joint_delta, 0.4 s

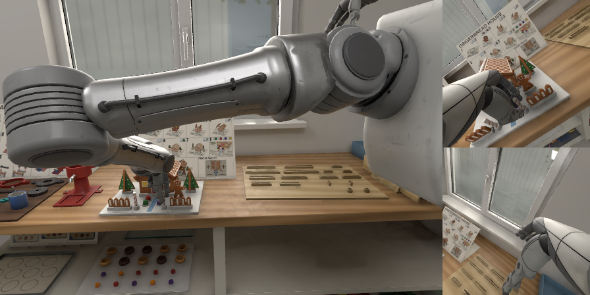R joints 97 57 -41 109 -103 93 -106, 539 -53 1395, 17 28 -94, 98 4 19, 104, tips 9 -10 133, 25 112 135, 7 113 135, -11 113 131. L joints -24 84 -7 115 56 -23 24, 468 550 908, 10 -6 -99, -98 17 -11, 13, tips 16 -36 134, 26 -68 136, 6 -62 134, -11 -45 64. Torso joints 788. Base. Camera -308 477 1281, 95 -15 -27, -16 -99 -2

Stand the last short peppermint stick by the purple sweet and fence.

R500501500501500500501500 L369566625539537527523535t497519500i499485500m501478501r500501506 B500500500
